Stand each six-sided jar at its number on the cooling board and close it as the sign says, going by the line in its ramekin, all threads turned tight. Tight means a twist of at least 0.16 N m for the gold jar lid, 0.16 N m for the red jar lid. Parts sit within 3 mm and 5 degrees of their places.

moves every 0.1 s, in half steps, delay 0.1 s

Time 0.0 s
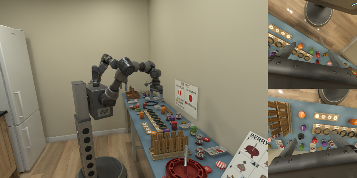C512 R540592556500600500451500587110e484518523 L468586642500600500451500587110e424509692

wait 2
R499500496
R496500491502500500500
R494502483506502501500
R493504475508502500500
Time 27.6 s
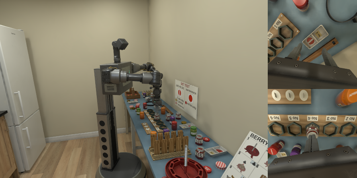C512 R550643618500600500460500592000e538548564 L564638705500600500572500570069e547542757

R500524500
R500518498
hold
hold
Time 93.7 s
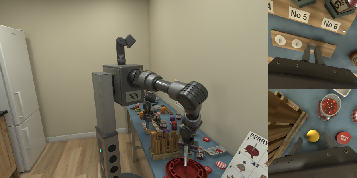C512 R577661467512597521586500450068e559544413 L522664577500600500520500402016e536566629

hold
L500500500500500500500
hold
R500502500 L500496500
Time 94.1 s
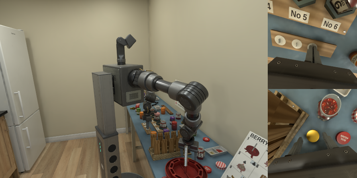C512 R577661467512597521586500450068e559544413 L522664577500600500520500402001e535566629

R500514498 L502474502
R497528497 L510448500
R496528499 L535426499
R498520500 L559414498
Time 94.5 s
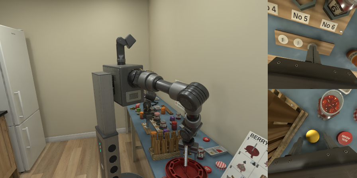C512 R577664466512597521586500450068e561545414 L523658577500600500520500402000e537562629

L581416497
R500502500 L593430496
L600448497
L596468498
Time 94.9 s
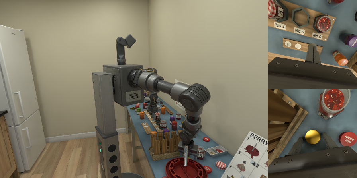C512 R577667466512597521586500450068e563547416 L539641576500600500520500402000e539546630

L581496497
L557520498
L529530500e501514487
L508526500e502512489
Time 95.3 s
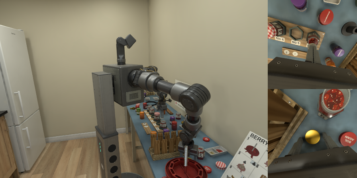C512 R577667466512597521586500450068e563547416 L556639575499600500520500402000e540543627

L500514502
L498506500
hold
hold
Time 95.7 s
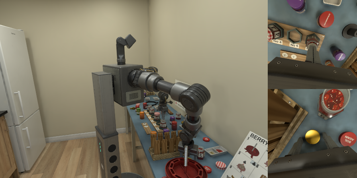C512 R577666466512597521586500450068e563547416 L557643575500600500520500402000e540545626

hold
R500500500502500500468 L500510500
L500520500
L498522500
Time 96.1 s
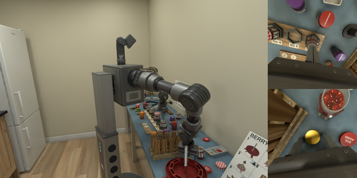C512 R577667466512597522586500450067e563547416 L557645575500600500520500402000e540545626

L498516500
L500508500
hold
hold
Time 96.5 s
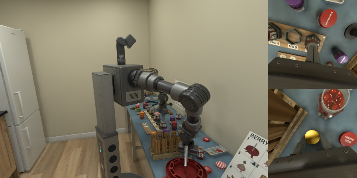C512 R577667466512597522586500450048e563547416 L557647575500600500520500402000e540548625

L500500500500500500510
L500500500500500500508
hold
hold
L498498500
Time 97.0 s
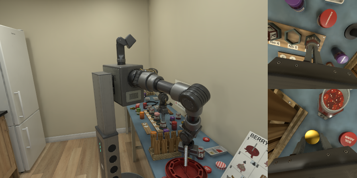C512 R577667466512597522586500450048e563547416 L557647575500600500520500402006e540548625

L498486500
L500474500
L500472502
L500480502
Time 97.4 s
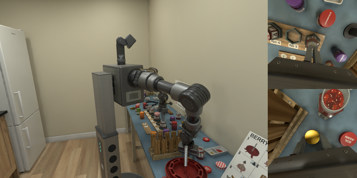C512 R577667466512597522586500450048e562547416 L557645575500600500520500402006e540546626

L500490500
hold
hold
hold
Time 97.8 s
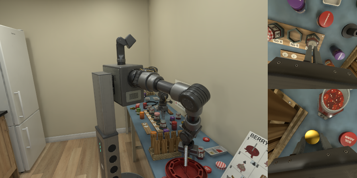C512 R577667466512597522586500450048e563547416 L557642575500600500520500402006e540544626

R498470500 L482482512500500500510
R500436500 L461468527
R498400502 L429478550
R497380503 L404502568
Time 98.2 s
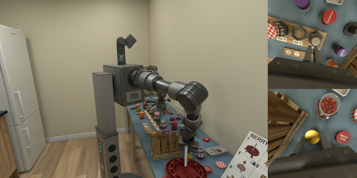C512 R577658466512597522586500450048e558543413 L552638579500600500520500402016e540542630

R497370507498498500500 L394524576
R498376517498492500500 L397538573e469530572
R493408551498470500500 L404550568e466542562
R484446589500446502500 L414556557e465554555
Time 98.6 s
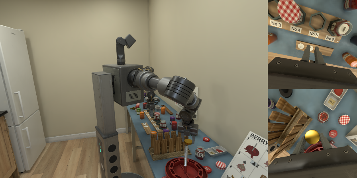C512 R576631469512597522589499454048e543535405 L530644595500600500520500402016e534546647

R478476617500430502500 L434560545e467558544
R476492628500422500500 L458560532e471554529
R475500630500420500500 L481548516
R473500631500422502500 L493534506
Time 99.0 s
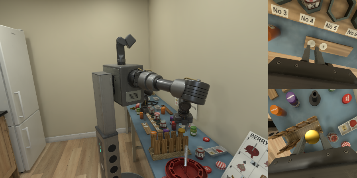C512 R572627494499597525600499505048e563540416 L517656603500600500520500402016e527557656

R474500626500422502500 L498516500
R474498626500422500500e615524661
R474498626500422500500e597512673 L500500500
R474500626500422500500e576504682
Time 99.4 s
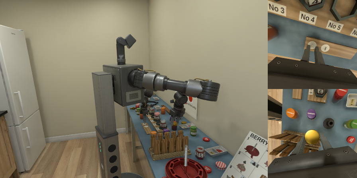C512 R566627521485597520581500559048e591548446 L517659603500600500520500402016e525561657

R474504626502422500500e556484684
R474508624502422500500e535482683
R477512622500422500500e514494679
R477518620500424500500e496494673
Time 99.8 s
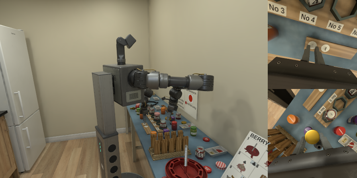C512 R561628547477597508535500594048e604546485 L517659603500600500520500402016e525561657

R480526615502430500500e482486663
R483534602502438500500e471494641
R485546575500452500500
R490552549502468500500
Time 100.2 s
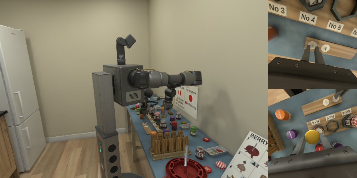C512 R557634571475597496486501599048e601544520 L517659603500600500520500402016e525561657

R497546523502484500500
R501532506502494500500
R502516498
hold
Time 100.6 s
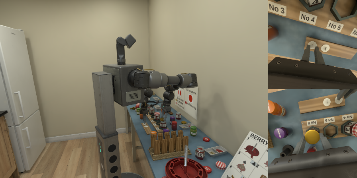C512 R557643575476597494475500597048e597550530 L517659603500600500520500402016e525561657

hold
R498500500
hold
hold
R500508502 L502474510
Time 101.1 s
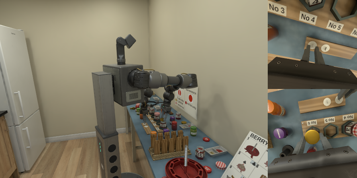C512 R557643575476597494475500597048e597551529 L517659603500600500520500402016e525561657

R500514502 L503446524
R500514502 L507436554
R500512502 L511440578
L511456581
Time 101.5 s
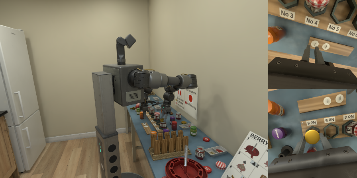C512 R557645575476597494475499597048e597552530 L518650609500600500520500402016e524553663

R502508502498504498500 L511472571
R502508500500528498500 L509484551
R502508500502558500500 L507490533
R500508498502582500500 L503496516
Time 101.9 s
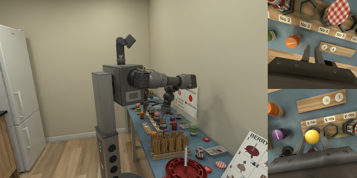C512 R557645576476597495483501599049e597553529 L520643624500600500520500402016e513544676

R500504498502594500500
R498504498500600500500 L500500500
R498504498500602500500
R498504498500600500500
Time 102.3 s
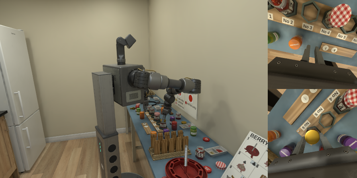C512 R557646575480597514554500584049e600560515 L521643626500600500520500402016e512543678

R498504500500600500500
R498504500500602500500e494520501
R498504500500602500500
R498504500500602500500
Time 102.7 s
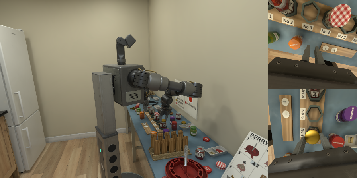C512 R557646575492597523594499535049e599564513 L521643626500600500520500402016e512543678

R498504500500602500500e487484564
R498504500500600500500e484456589
R496504501498600500500e476440607
R496504501498602500500e464430618
